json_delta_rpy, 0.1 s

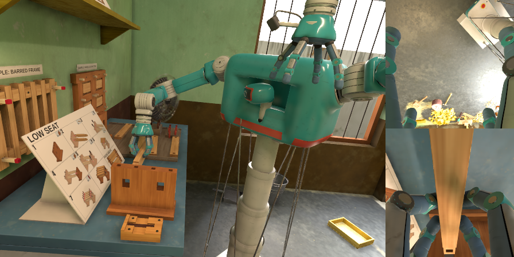R 461 -279 111, 18 24 -96, -9 97 22, 27, tips 0 -20 121, 21 0 122, 0 21 122, -21 0 121. L 348 233 483, 0 0 -100, 0 -100 0, 126, tips 0 73 123, 73 0 123, 0 -73 123, -73 0 123. Base. Camera 865 456 505, -64 -70 -31, -76 65 10

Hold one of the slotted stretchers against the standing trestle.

{"right": {"position": {"x": 4.4, "y": 5.2, "z": 0.8}, "rotation": {"roll": 0.0, "pitch": -0.2, "yaw": 0.0}, "grip": 0.10}}
